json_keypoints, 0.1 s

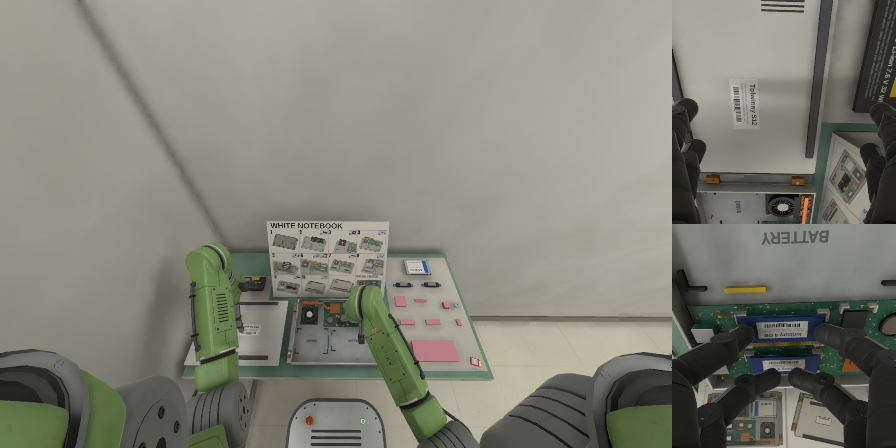R 406 -70 47, 26 1 -97, 0 100 1, 45, tips 19 -30 146, 18 31 147, -18 10 141, -18 -10 141. L 407 304 118, 0 0 -100, 100 0 0, 126, tips 18 74 147, 18 -74 147, -18 -74 147, -18 74 147. Base. Camera 111 1 822, 68 0 -74, 0 -100 0
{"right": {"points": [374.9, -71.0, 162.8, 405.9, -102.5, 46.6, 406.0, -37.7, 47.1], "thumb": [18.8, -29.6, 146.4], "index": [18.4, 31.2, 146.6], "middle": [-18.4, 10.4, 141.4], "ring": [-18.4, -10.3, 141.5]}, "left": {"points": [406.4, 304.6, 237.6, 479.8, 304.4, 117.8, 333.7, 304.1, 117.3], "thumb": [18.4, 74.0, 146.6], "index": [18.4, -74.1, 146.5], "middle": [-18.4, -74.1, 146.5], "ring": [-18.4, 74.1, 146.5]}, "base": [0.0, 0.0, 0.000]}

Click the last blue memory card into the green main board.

{"right": {"points": [375.2, -70.9, 162.8, 406.2, -95.2, 46.7, 406.4, -45.2, 47.1], "thumb": [18.8, -26.6, 145.4], "index": [18.4, 24.2, 144.6], "middle": [-18.4, 25.4, 145.4], "ring": [-18.4, -25.3, 145.5]}, "left": {"points": [406.5, 304.5, 237.3, 480.1, 304.4, 117.6, 334.0, 304.1, 117.0]}}
